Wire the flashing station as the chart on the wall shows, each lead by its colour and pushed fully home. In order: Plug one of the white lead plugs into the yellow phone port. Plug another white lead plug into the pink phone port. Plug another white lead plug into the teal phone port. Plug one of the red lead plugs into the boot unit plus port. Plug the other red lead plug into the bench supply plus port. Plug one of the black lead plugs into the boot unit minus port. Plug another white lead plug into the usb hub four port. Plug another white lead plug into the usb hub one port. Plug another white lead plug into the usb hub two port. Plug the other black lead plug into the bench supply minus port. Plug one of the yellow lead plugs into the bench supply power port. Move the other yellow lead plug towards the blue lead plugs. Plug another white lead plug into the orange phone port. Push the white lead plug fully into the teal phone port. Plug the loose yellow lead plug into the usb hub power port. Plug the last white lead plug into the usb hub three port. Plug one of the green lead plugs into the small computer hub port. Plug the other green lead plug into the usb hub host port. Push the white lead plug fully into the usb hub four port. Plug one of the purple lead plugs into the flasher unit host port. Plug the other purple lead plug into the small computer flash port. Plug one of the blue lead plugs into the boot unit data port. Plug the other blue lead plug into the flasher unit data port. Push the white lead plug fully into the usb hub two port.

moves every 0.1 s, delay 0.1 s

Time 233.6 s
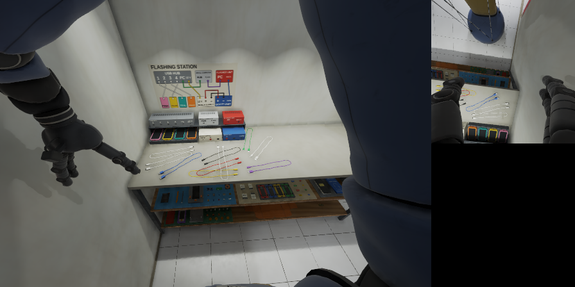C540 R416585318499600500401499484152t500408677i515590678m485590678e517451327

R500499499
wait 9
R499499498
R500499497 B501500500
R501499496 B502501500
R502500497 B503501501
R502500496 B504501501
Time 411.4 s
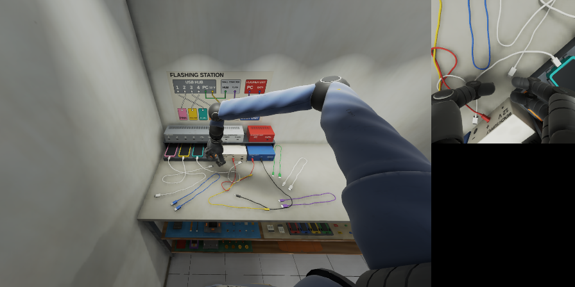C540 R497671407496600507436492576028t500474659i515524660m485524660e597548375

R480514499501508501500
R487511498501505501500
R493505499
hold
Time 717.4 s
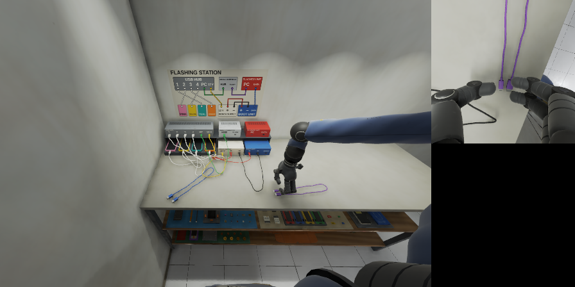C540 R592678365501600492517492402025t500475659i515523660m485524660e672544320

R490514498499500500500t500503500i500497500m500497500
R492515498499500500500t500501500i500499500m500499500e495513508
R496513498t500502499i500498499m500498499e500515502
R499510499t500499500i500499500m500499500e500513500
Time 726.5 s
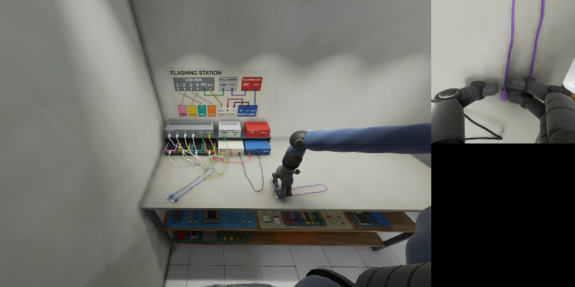C540 R592689368500600499514499401013t500481658i515518660m485518659e673553319

Rm500501501
Rt500504500i500495500m500496500
R499500499501500500500
Rt500504500i500495500m500495500
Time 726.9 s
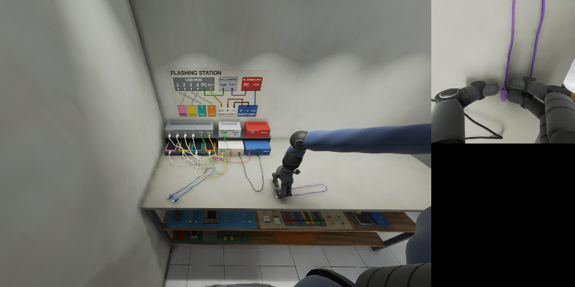C540 R592689368500600499514499401010t500483658i515516660m485517660e673553319

Rt500504500i500495500m500496500
Ri500495500m500496500
Rt500500501i500495500m500499501
Rt500498500i500495500m500501500
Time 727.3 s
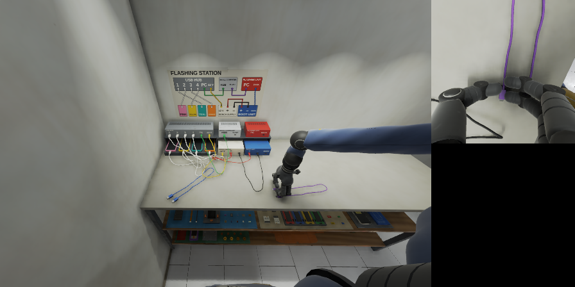C540 R592689369499600499514500401003t500486659i515510660m485513660e673553319

Ri500494499m500501500
Ri500494499
Rt500504498i500499498m500498499
Rt500505498i500500499
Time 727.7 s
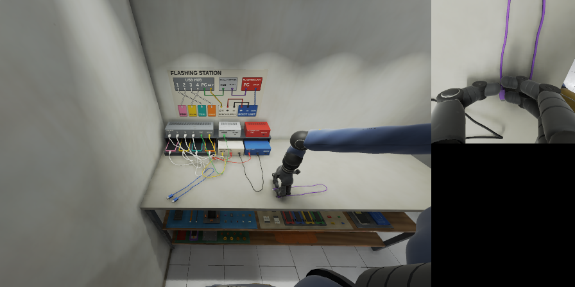C540 R592689369499600500514500401002t500484659i515504660m485514659e673553319

Rt500506497i500500498m500497499
Rm500496499
Rt500505497i500497498
Rt500506497
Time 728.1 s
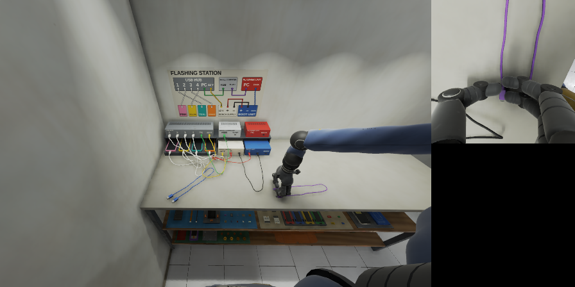C540 R592689369499600500514500401001t500486659i515507659m485513659e673553319

hold
hold
Rt500507496i500495498m500494498
hold
hold
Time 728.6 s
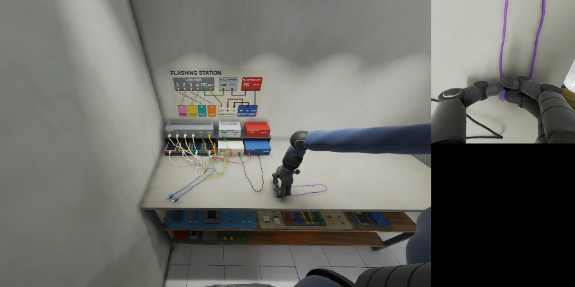C540 R592689369499600500514500401001t500486659i515506659m485513660e673553319

Rt500509495i500495497m500493497
R500500500
R499500502t500510494i500494496m500492496
R498500504
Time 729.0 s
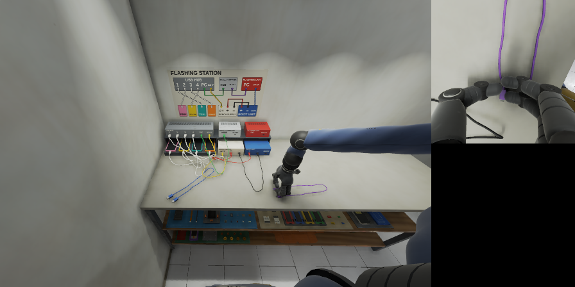C540 R592689369499600500514500401000t500487659i515505660m485514660e673553319

R498500507
R498500506t500508495i500495497m500492497
Rt500502497i500503499m500497498
Rt500495500i500511500m500503500
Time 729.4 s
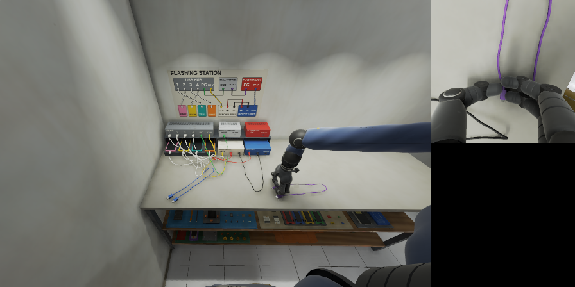C540 R592689371499600500514500401000t500487659i515506659m485514660e672553320

Rt500492501i500512500m500505500
Rt500492501i500511501m500506501
Rt500496501i500505501m500503501
Rt500498500m500501500
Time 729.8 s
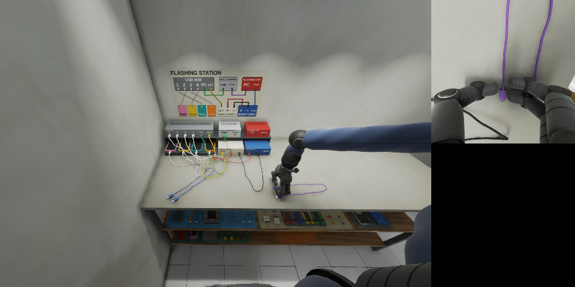C540 R592689371500600500514500401016t500480659i515518660m485519660e672553320

Rt500499500
hold
hold
Rt500501500
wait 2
R501499499500497499500
R502500498500495499500t500504500i500496500m500496500
R501500498500496500500t500505500i500495500m500495500
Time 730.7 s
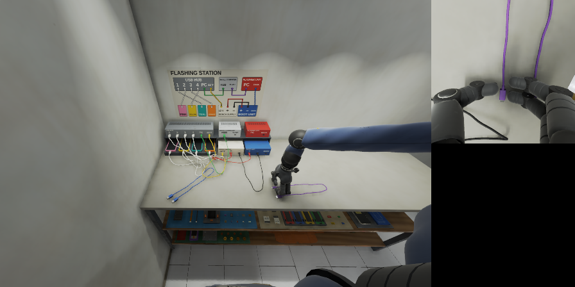C540 R592689371500600500516500401016t500480658i515519660m485519660e672553321

Ri500495500
Rt500503500i500495500m500495500
Rt500503500i500495500m500495500
Rt500503500i500496500
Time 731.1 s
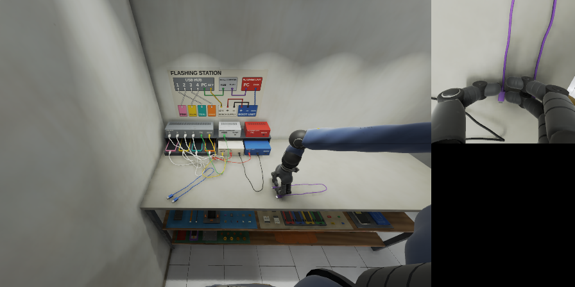C540 R592689371500600500520500402006t500485658i515513660m485514660e672553320

Rt500498500i500496500m500501500
Ri500495500
Ri500495500
Ri500495500
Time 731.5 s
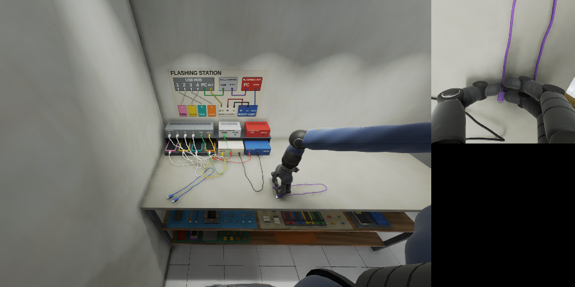C540 R592689371500600500520500402004t500484658i515509660m485513660e672553320

Rt500500501i500499500
Rt500504499i500499499m500498499
Rt500508497i500497498m500495498
Rt500510496i500494497m500492497
